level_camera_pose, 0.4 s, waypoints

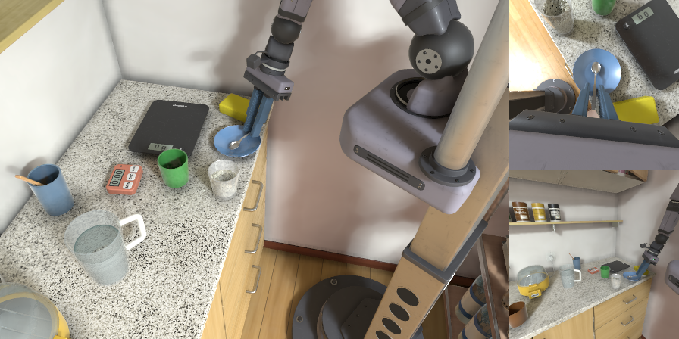R -7 730 846, -29 93 -24, -62 0 79, 20. Camera 764, 0 72 69, 100 0 0
R498682461471593476438500579020

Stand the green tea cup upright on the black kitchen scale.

R492671457466591477443499582024
